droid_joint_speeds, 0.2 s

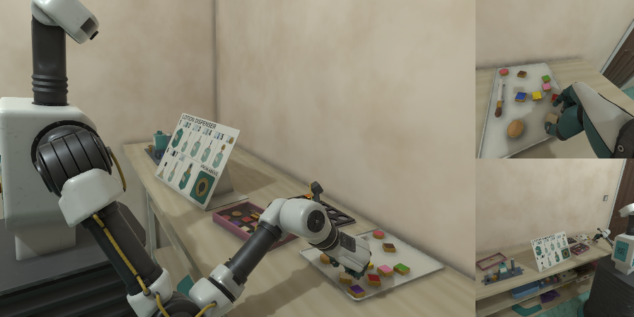R joints 22 26 108 13 -78 62, 572 -359 49, 36 34 -87, 70 -72 1, 22, tips 15 21 124, 15 73 126, 6 43 74, -10 40 66, -21 39 59. Torso joints 256. Base. Camera -28 -820 534, 51 81 -30, 85 -53 1

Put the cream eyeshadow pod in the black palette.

[-0.06, 0.01, 0.01, 0.00, 0.05, 0.03, 0.77, 0.000, 0.000, 0.000, 0.000, 0.000, 0.000, 0.000, 0.000, 0.000, 0.000, 0.000, 0.000, 0.000, 0.000, 0.000, 0.000, 0.000, 0.000, 0.00]
